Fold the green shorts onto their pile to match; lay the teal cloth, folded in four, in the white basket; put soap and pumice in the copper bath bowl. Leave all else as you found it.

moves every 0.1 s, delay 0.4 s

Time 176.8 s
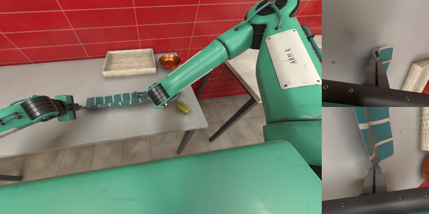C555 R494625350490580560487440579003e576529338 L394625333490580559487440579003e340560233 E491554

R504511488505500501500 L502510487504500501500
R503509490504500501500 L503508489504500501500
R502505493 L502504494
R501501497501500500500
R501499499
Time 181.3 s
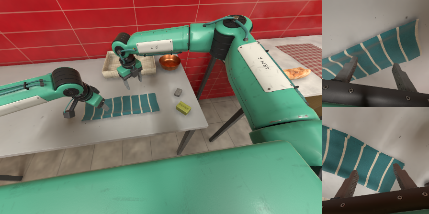C555 R464609363501600503572498569074e555540340 L427614329496597526408486536074e349559267 E491554

R484511495495514498500 L515507503500488497500
R484512495496513498500 L514507503500488497500
R485513494496512498500 L513508503500489497500
R485513495496511498500 L512508502500490497500
R486512495496510499500 L512508502500491498500
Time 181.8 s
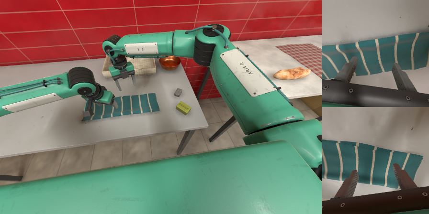C555 R454613361503600491588502547074e542545339 L435617331496597523401493513074e354562276 E491554

R486512495497510499500 L511507502500491498500e508504510
R487512496497510498500 L511507502500491498500
R488511496497509498500 L510506501500492498500
R493506496 L507504500
R498501498500502500500
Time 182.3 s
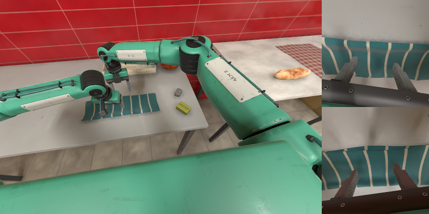C555 R445621358504598482596501527074e531551336 L442622333496597522400498493074e359567282 E491554

L501499499500500500500
hold
hold
hold
hold
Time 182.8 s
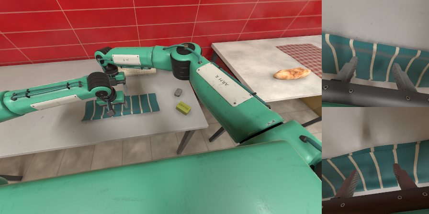C555 R441625357504598478599500516074e524556334 L445625334496598522401500484074e362568286 E491554

L500500500
hold
L501499499
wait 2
R502506499 L502506500
R502513499 L502513502
